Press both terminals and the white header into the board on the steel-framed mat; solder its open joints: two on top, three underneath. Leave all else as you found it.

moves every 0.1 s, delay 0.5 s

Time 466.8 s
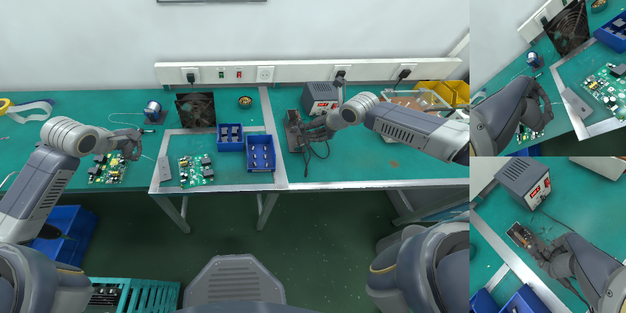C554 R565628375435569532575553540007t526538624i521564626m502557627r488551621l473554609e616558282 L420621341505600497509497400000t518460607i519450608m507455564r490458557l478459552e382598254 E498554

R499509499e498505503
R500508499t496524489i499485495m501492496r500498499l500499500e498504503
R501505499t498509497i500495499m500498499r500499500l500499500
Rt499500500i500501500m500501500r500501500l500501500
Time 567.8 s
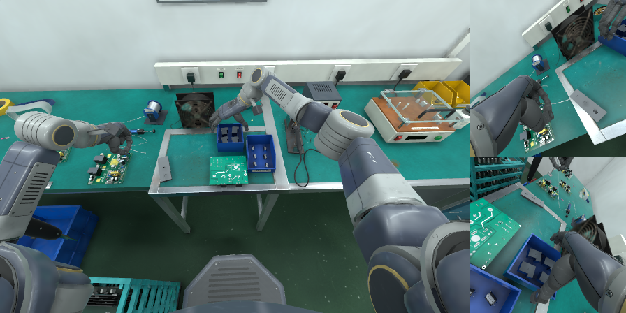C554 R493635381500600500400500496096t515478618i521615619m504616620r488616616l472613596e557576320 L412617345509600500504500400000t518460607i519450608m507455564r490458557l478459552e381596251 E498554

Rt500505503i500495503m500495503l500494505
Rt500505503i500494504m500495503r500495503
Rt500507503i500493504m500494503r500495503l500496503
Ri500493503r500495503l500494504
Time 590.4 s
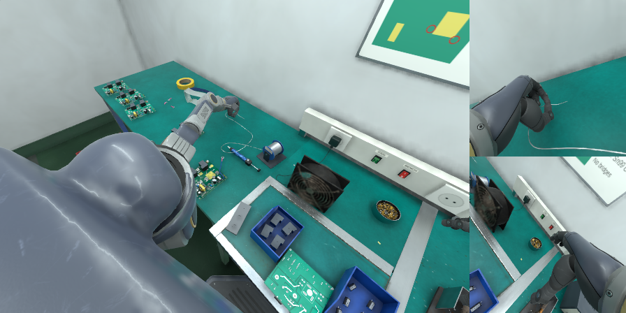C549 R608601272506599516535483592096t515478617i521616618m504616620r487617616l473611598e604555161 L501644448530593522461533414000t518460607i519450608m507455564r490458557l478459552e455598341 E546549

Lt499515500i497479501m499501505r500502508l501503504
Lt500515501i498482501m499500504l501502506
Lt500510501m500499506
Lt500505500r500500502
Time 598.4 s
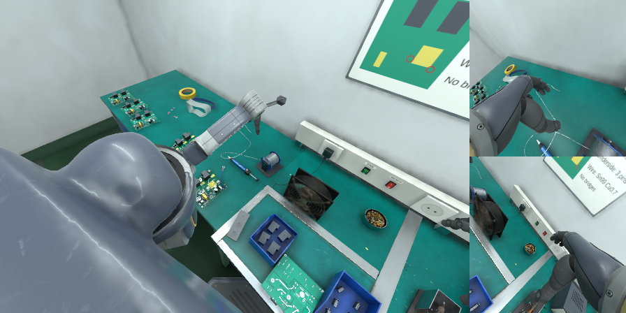C549 R608601272506599516535483592096t515478617i521616618m504616620r487617616l473611598e604555161 L522628404519598510525505403070t515496624i523411625m506411625r490460566l478461559e457608334 E546549

L516514479495491499500
L515514482497495499500
L512513486499497500500
L509511489e506501499
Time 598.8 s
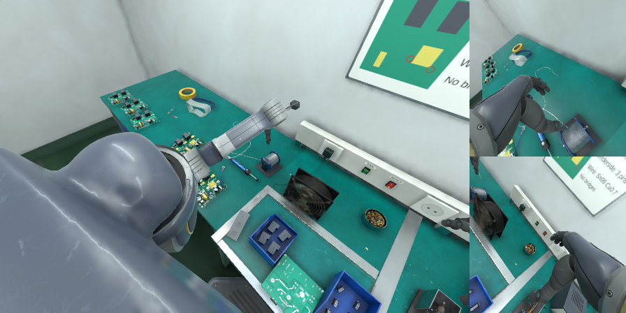C549 R608601272506599516535483592096t515478617i521616618m504616620r487617616l473611598e604555161 L530634394518598504548495413070t515496624i523411625m506411625r490460566l478461559e468608335 E546549

L505507493
L502502498
hold
L499499500
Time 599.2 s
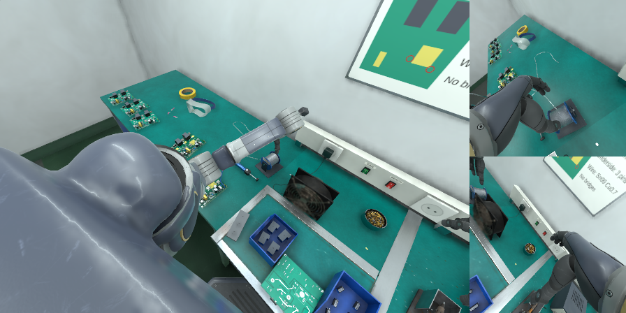C549 R608601272506599516535483592096t515478617i521616618m504616620r487617616l473611598e604555161 L537640385518598500559490420070t515496624i523411625m506411625r490460566l478461559e475610333 E546549

hold
hold
hold
L499501499
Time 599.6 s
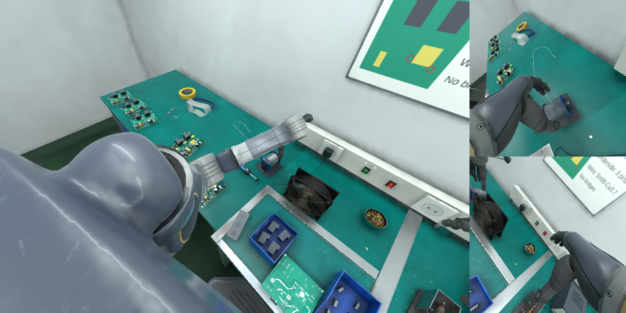C549 R608601272506599516535483592096t515478617i521616618m504616620r487617616l473611598e604555161 L539643383518598501559490420070t515496624i523411625m506411625r490460566l478461559e475610333 E546549

L499507499
L499513500
L498518500
L498520499
L499519499
L499515500
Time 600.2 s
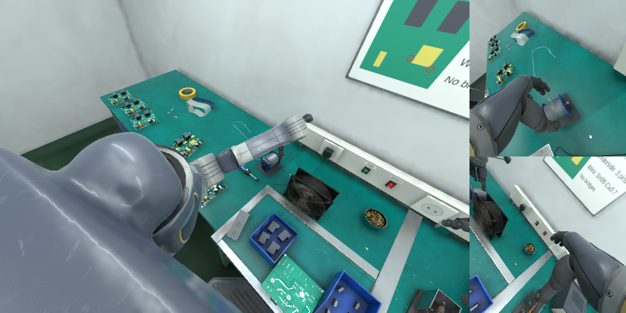C549 R608601272506599516535483592096t515478617i521616618m504616620r487617616l473611598e604555161 L539644383518598500559490420070t515496624i523411625m506411625r490460566l478461559e475611332 E546549

L499512500
L499509499
L499505499
hold
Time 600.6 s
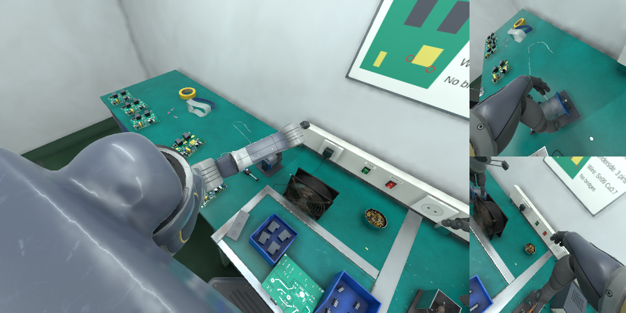C549 R608601272506599516535483592096t515478617i521616618m504616620r487617616l473611598e604555161 L539652383518598500559490420070t515496624i523411625m506411625r490460566l478461559e474614330 E546549

hold
Lt500496500i500504500m500504500
Lt500495500i500505500m500505500
Lt500495500i500505500m500505500
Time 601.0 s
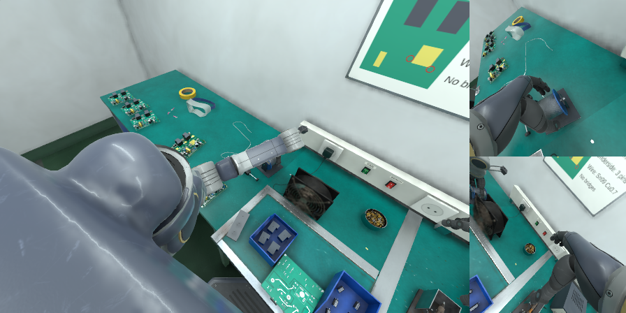C549 R608601272506599516535483592096t515478617i521616618m504616620r487617616l473611598e604555161 L538656383518598501559490420070t515496624i523411625m506411625r490460565l478461559e474615329 E546549

Lt500496500i500505500m500505500
Lt500496500i500505500m500505500
Lt500496500i500505500m500505500
Lt500496500i500505500m500505500
Lt500496500i500505500m500505500
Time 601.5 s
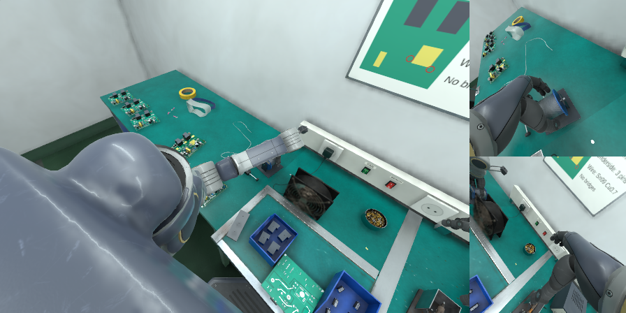C549 R608601272506599516535483592096t515478617i521616618m504616620r487617616l473611598e604555161 L538656383517598501559490420062t515492624i523415625m506415625r490460565l478461559e474614329 E546549

Lt500496500i500505500m500505500
Lt500501500i500505500m500505500
Li500505500m500505500
Lt500492499i500503499m500503499
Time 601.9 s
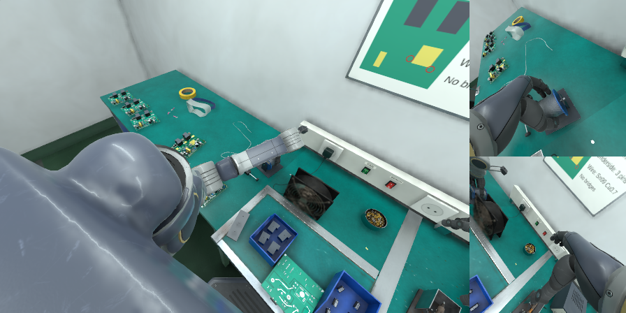C549 R608601272506599516535483592096t515478617i521616618m504616620r487617616l473611598e604555161 L538656383517598501559490420051t515487624i523421625m506421625r490460565l478461559e474614329 E546549

Lt501475496i499510498m500510497r500500498l501500498
Lt503461489i498518495m500517493r500500497
Lt504457486i498520494m499519492r500500497l501500497
Lt504457485i498522494m499521492r500500497
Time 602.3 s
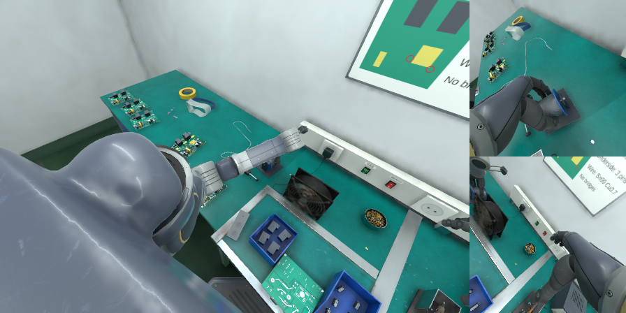C549 R608601272506599516535483592096t515478617i521616618m504616620r487617616l473611598e604555161 L538656383517598501559490420046t515487625i524426626m506426626r490460565l478461559e474614329 E546549

Lr500500497l500500498
Li498522494l500500498
Lr500500497l500499498
hold
